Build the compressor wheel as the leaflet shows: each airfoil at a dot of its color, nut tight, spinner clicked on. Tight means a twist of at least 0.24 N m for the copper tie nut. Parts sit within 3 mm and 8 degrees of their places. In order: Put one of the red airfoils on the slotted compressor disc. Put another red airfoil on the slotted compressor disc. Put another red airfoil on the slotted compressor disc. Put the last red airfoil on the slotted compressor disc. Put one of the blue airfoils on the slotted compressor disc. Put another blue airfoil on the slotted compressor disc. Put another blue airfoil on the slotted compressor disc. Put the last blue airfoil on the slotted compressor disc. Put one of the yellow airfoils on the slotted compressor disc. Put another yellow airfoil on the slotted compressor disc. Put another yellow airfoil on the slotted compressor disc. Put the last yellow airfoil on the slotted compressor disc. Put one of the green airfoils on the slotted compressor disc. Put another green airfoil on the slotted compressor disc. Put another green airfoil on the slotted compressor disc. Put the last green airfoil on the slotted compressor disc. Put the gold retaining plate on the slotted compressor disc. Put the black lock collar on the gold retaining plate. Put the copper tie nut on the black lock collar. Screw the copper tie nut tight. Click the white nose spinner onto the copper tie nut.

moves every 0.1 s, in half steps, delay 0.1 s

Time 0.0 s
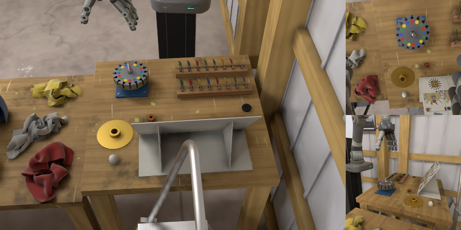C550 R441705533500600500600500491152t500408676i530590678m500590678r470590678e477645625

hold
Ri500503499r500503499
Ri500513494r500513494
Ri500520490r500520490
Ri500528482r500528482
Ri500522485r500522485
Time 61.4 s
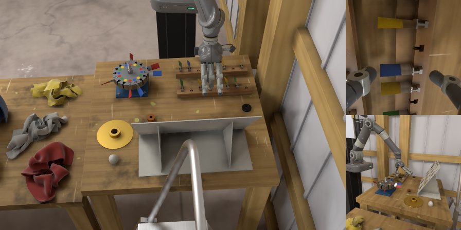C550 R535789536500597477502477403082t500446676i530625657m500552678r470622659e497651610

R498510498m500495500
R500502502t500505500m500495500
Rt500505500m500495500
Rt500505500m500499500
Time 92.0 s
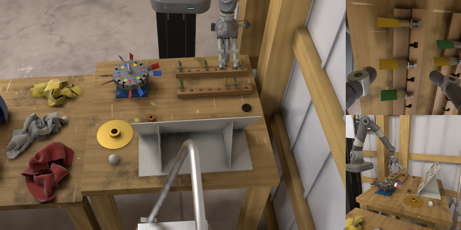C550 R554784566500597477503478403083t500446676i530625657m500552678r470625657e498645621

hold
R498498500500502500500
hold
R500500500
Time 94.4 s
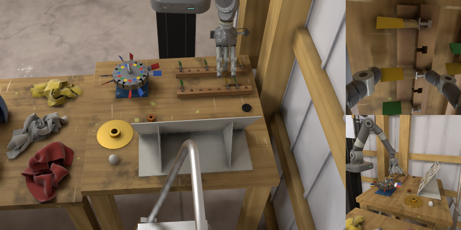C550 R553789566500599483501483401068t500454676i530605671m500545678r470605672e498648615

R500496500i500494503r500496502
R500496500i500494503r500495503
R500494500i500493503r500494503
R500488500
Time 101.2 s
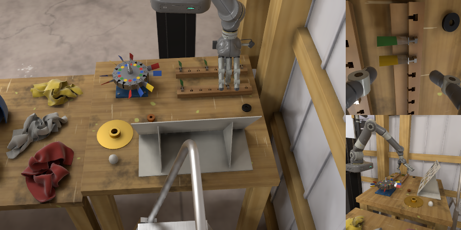C550 R555782536500597478501478403082t500446676i530625657m500552678r470624657e494656603

R502516500
R498502500500500498500
hold
hold
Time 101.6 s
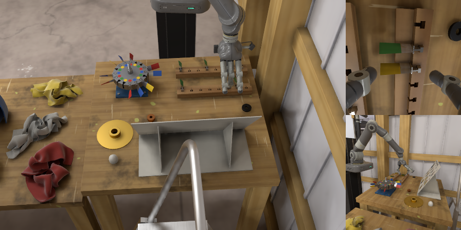C550 R555784536501597477503477403082t500446676i530625657m500552678r470624657e494657602

R498520500500502500500
R498538500t500504500m500496500
R498530498500502500500t500505500m500495500
R498512500m500495500
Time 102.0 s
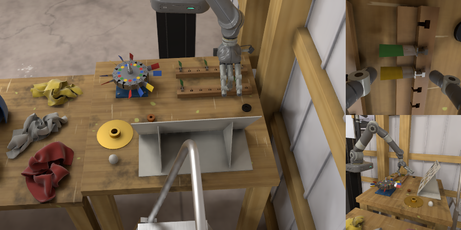C550 R555790536501597478502478403078t500448676i530625657m500550678r470624657e495659600

Rt500505500m500495500
R500500500t500505500m500495500
Rt500505500m500499500
Rt500501500m500499500
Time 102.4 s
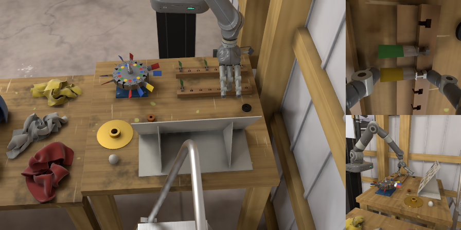C550 R555790536501597477501477403072t500452676i530625657m500548678r470624657e495659600

Rt500505499i500497503m500492499r500498502
Rt500509499i500494505m500484498r500493506
Rt500512498i500493506m500480496
Ri500492506r500492506
Rt500512498i500492506m500479496r500492506
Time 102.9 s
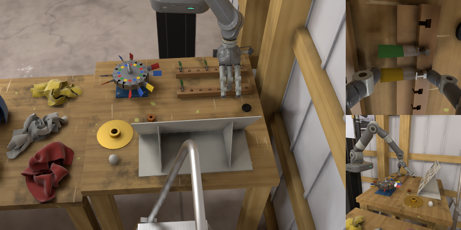C550 R555790536501597477502477403070t500453676i530619662m500547678r470619662e495660600

Ri500492506r500492506
Ri500492505r500492505
R500496498504500502500i500492505r500492505
R500494498508502503500i500492505r500492505
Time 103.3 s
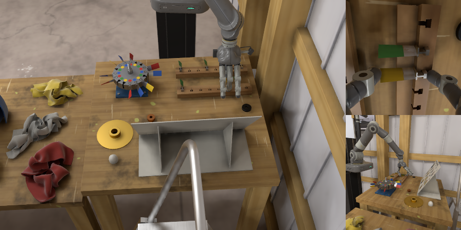C550 R555790536501598478502478403070t500454675i530609668m500548678r470609669e495660599

R500494498506502502500i500492505r500492505
Ri500492505r500492505
R498496500i500493504r500494503
R498494500
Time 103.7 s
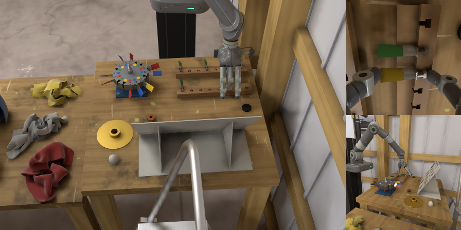C550 R555789536499598482502482402070t500454675i530600674m500547678r470600674e495661598

R498490500
R500486500i500499500r500498501
R500484500
R498476500
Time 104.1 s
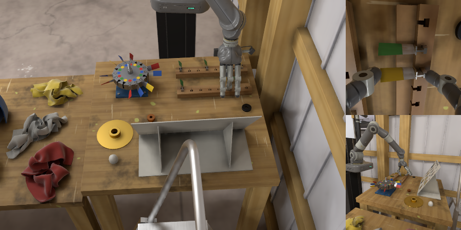C550 R555787536499598481501481402068t500454675i530596676m500545678r470596676e495660600

R492454499500506500500i500498500m500482497r500498500
R482438497500516500500e487476531
R456432492500540500500e487472537
R429436488500566500500
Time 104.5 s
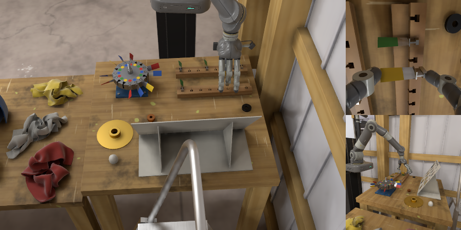C550 R549775535496598481486481403068t500454675i530594676m500545678r470594676e492654607

R413446485500582500500
R403458482502590500500
R399476480502592500500
R399492480500592502500e490502497
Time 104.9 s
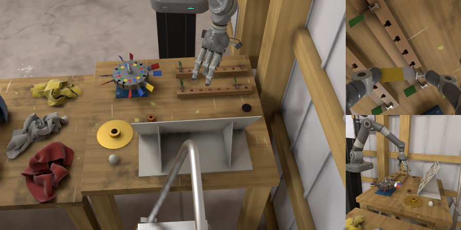C550 R528765532486598488428482433068t500454676i530594676m500545678r470594676e492650613

R399498482500590502500e485510489
R399500482502590502500
R397500481500592500500
R399500480500590500500
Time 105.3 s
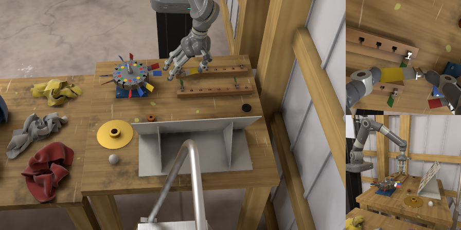C550 R509765528482598499403482487068t500454676i530594676m500545678r470594676e488652610

R397500481500590502500
R399500482500590502500e474522474
R399502482500590502500e466526473
R397500481500590500500
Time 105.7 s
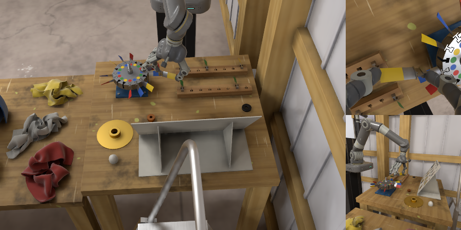C550 R486765525485598511418482554068t500454676i530594676m500545678r470594676e482657605

R397500481500590500500
R397500483500590500500
R399504484500588500500
R401506484500586502500
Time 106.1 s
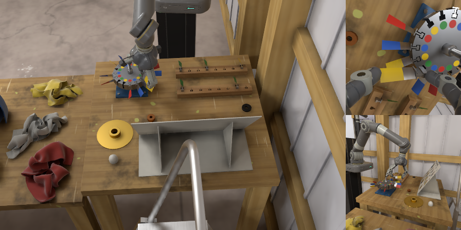C550 R464765521497598518473481594068t500454676i530594676m500545678r470594676e475664600

R407508484500580502500e457536480
R417510487500570500500e457534486
R442518493500548500500e471526490
R472526496500524502500
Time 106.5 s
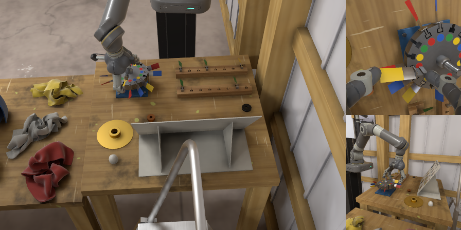C550 R444767518507598518529481594068t500454676i530594676m500545678r470594676e467671596

R494518498498508502500
hold
hold
hold
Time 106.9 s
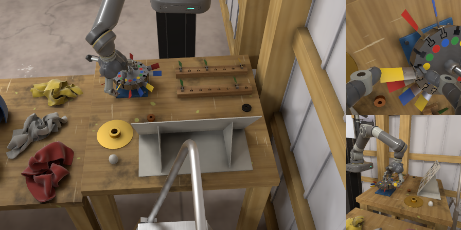C550 R443770518508598517536481591068t500454676i530594676m500545678r470594676e466672595

R502510500502498496500
R500518502504498494500
R498524500504498496500
R500520500
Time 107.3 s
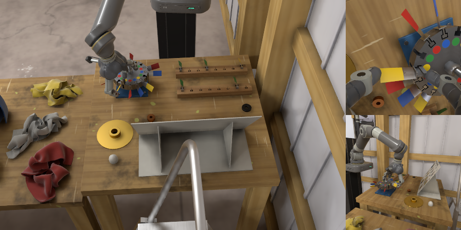C550 R443773518510598519534479591068t500454676i530594676m500545678r470594676e465675593

R502512500
hold
hold
hold
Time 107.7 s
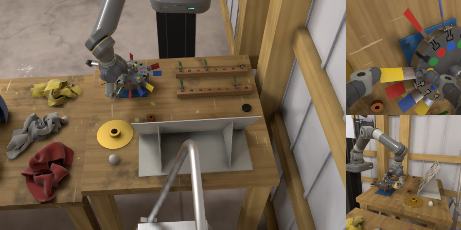C550 R443775518510598520534478591068t500454676i530594676m500545678r470594676e465676593

Rt500509499m500486498
Rt500503500m500495500
Rt500499500m500501500
Rt500498500m500502500
Rt500497501m500503500
Rt500496501m500504500
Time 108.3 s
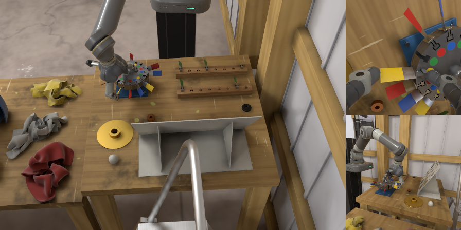C550 R443775518510598519534478591072t500451676i530594676m500547678r470594676e465676593

Rt500486501i500513493m500513500r500514493
Rt500485500i500517491r500520489
Ri500521488
Rt500494499i500515491r500515490
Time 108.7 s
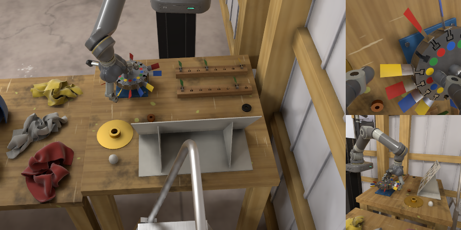C550 R443775518510598519534478591097t500438677i530610668m500559678r470611667e465676593

Rt500499499i500511492r500512491
Rt500501499i500509493r500510492
hold
hold
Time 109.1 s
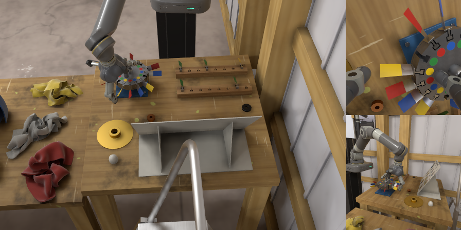C550 R443775518510598519534478591099t500437676i530624658m500560678r470623658e465676593

Ri500501499
Rr500501499
hold
hold
R502480500500498500500t500505500m500495500
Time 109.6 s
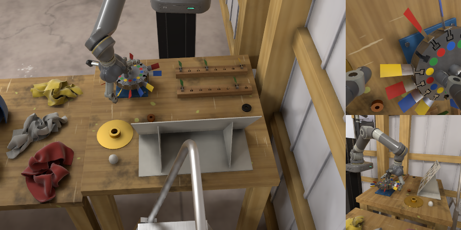C550 R443775518510598519534478591099t500437676i530623659m500560678r470624657e465676593

R510462501500492502500
R535462511500472502500m500495500
R566474522502448504500t500503500m500496500
R594482532501428506500e550446530
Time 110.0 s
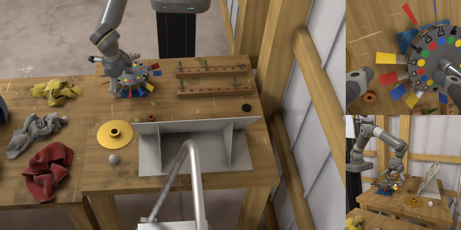C550 R450768520504598521514479597089t500442676i530623659m500555678r470624657e470669596

R611486541501416508500t500497500m500499500e555440541
R617490546501412508500t500505500i500501499m500489499r500498502e556440545
R617496546499412508500t500502500i500502498m500499500r500501500e554446547
R617500546498412506500t500507500i500501499m500490499r500499501
